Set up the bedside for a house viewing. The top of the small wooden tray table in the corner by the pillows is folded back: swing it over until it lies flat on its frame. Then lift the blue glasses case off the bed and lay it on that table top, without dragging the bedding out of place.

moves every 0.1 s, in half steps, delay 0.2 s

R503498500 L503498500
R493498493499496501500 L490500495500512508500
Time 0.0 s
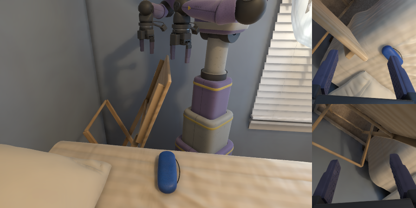C527 R488544477500600500563500422068e514496526 L522543430500600500562500422068e564498393

R479496481497490503500 L471504489501532518500
R465494469494484506500 L454508480499550528500
R456494465493480507500 L446508474495562535500
R453494462493480507500 L446504472489568538500
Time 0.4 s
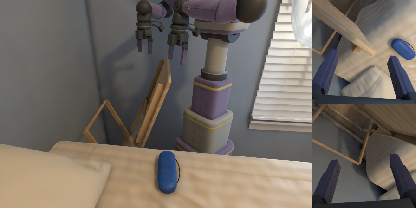C527 R485544475499600499565499424068e512496525 L518544429494600501553504415068e564497392

R454494461493480507500 L446500469482568539500
R454494461493478507500 L451496469478566538500
R452492460493478507500 L456494471474566536500
R453492462493480507500 L458492471469564535500e498474480
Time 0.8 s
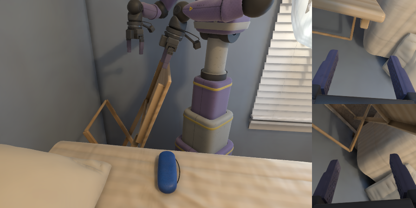C527 R473543465495600492578499437068e506497518 L504545422464593503498502400068e565493387

R454494461490478507500 L461488471467562534500e498472480
R457494463491480505500 L470488474467556532500e500478483
R463494469494484506500 L478488480470548526500
R478494480497490506500 L488492487478532518500
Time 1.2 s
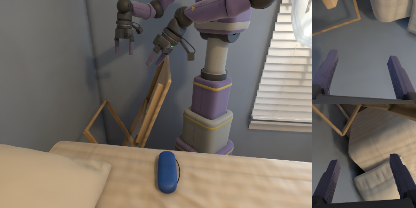C527 R462542457493599485587499451068e500497510 L494543415443582504454473415068e565488383

R495496491497496503500
L504498499499502501500
hold
L504498502
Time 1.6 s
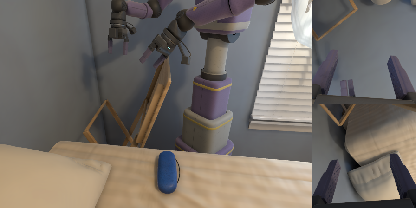C527 R457541453492598482590500457068e497496505 L491542413436576506443457430068e566486381

hold
hold
R506498500
hold
hold
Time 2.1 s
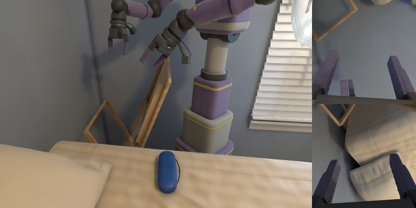C527 R457541453492598482590500457068e497496505 L491542413436576506443457430068e566486381

hold
L503498500499500501500
L500498497496506504500
L496496496488518508500
L490492493483528514500e503500497
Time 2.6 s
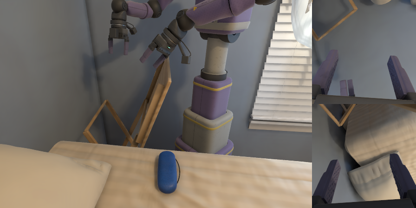C527 R458541453492598482590500456068e498496505 L491542413435576506443456431068e566486381

L486488488475538521500e509504497
L485486487464548526500e510502496
L486486485455556531500e510500496
L489484486448562535500e513500496
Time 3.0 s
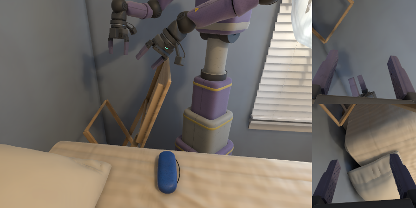C527 R458541453492598482590500456068e498497505 L488541411428569511435439455068e567486380

L495482483439568541500e514500495
R506498500 L502482484432572545500e516500493
L510486488425572549500
L519488488422574552500
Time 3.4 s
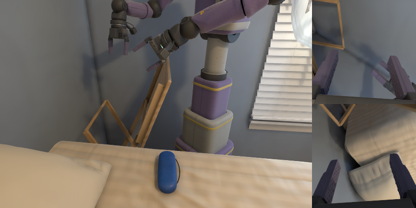C527 R458541453492598482590500456068e498496505 L485537407419554523449416518068e570486379

L529492489422574552500e514498495
L537496493422570552500e514498495
R503498500 L543500495426568553500e516500496
L548504496432564551500e513500496
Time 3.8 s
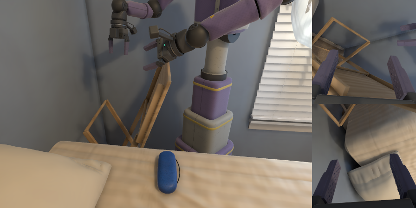C527 R458541453492598482590500456068e498496505 L490535405419541542509438578068e575486377

L550504494441560548500e511500497
L550506494449554542500e509500497
L548506496458548537500e507500499
L541506497467540532500e503498500
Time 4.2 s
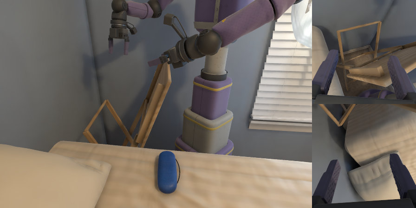C527 R458541453492598482590500456068e498497505 L500536403429537559562493578068e579486376

L534504498474530525500
L524502499483520517500
L514500500491510508500
hold
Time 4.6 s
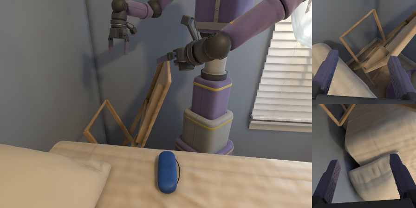C527 R458541453492598482590500456068e498496505 L508538402438538569578525557068e582485375

L503498503
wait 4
L504498502
L504496502
hold
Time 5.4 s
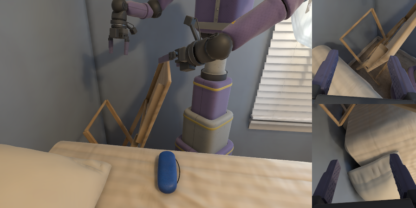C527 R458541453492598482590500456068e498496505 L509538402439538569579528554068e582485375

hold
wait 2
R503496500e497506494 Le496504498
Re496512496 Le499506496
Re493514498 Le502508493
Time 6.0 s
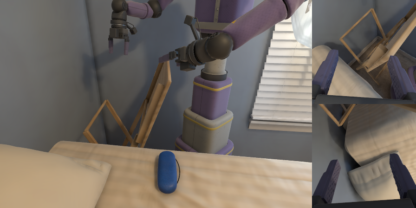C527 R458541453492598482590500456068e498496505 L509538402439538569579528554068e583485375

Re490518498 L504496502e503510492
Re492522497 Le503512489
Re489526497 Le503514489
R501496501e489528497 Le503516489
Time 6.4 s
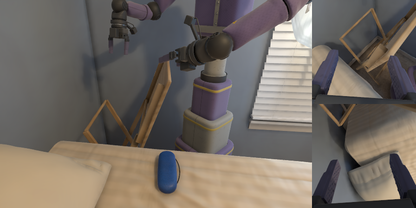C527 R458541453492598482590500456068e497500506 L509538402439538569579528554068e584487373

Re487528495 Le503518489
Re487528495 Le505518490
Re486528494 L501498501501502501500e503518492
Re486528494 Le503518492
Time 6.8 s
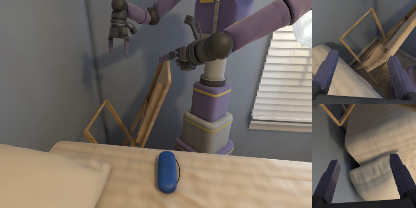C527 R458541453492598482590500456068e495506506 L509538402439538569579528554068e586490370

Re487530493 Le505518490
Re486530491 Le506518492
R503500500e486528491 Le504520493
Re488524490 Le503518494
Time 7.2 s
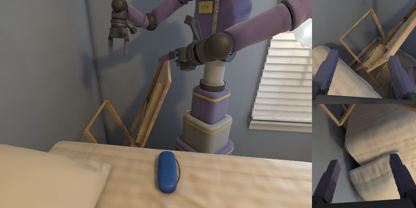C527 R458541453492598482590500457068e492512506 L509538402439538570579528554068e588493368

Re489520491 Le502514496
R503500503e492516491 L501500501500500500500e499512496
Re493512493 Le497510497
hold
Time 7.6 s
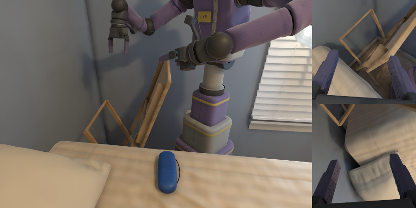C527 R458541453492598482590500457068e490517505 L509538402439538570579528554068e590497367

hold
L504500502
hold
hold
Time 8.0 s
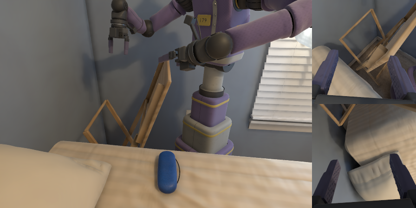C527 R458541453492598482590500457068e489519504 L509538402439538570579528554068e590498366

hold
Re494492503
R503498500e485470517
Re481452526
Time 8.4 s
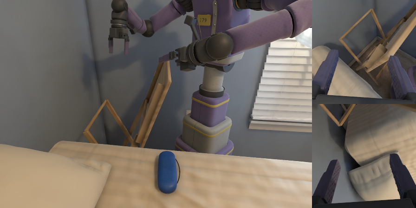C527 R458541453492598482590500457068e489519504 L509538402439538570579528554068e590498366

Re481446526
Re484448521
Re488452517
Re488454508
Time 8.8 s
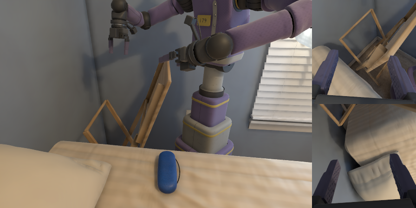C527 R458541453492598482590500457068e486510510 L509538402439538570579528554068e590498366

Re490458504
Re491462503
Re492466497
Re493468496
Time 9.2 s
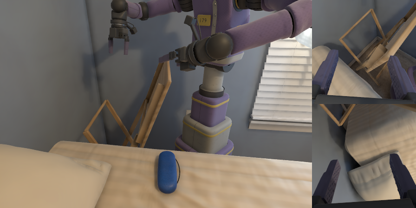C527 R458541453492598482590500456068e483499513 L509538402439538570579528554068e590498366

Re494468497
Re494472494
Re494468494
Re493464490
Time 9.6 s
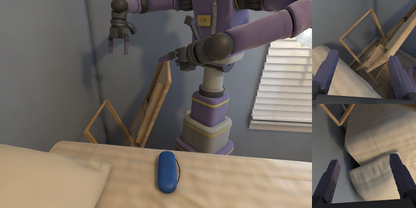C527 R458541453492598482590500456068e482491514 L509538402439538570579528554068e590498366

Re493470490
Re497468489 Le494498500
Re498464486
Re496474484
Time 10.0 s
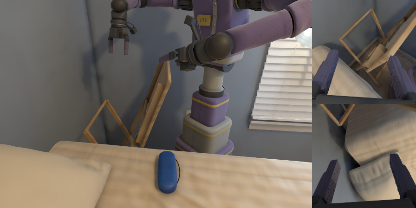C527 R458541453492598482590499456068e482484513 L509538402439538570579528554068e590498366

R503500503
hold
hold
hold
